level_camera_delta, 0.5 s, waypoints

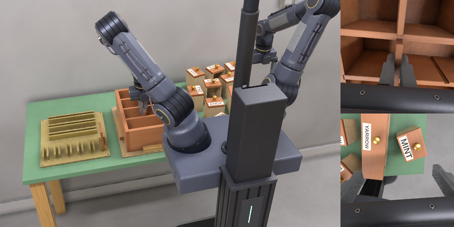R 391 902 1510, 0 100 0, 96 0 27, 110. L -117 1029 1422, 0 100 0, 97 0 24, 8. Base. Camera 1147, 0 59 81, 100 0 0

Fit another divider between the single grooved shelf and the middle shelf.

R500500500 L499526500500500500492 B500500500
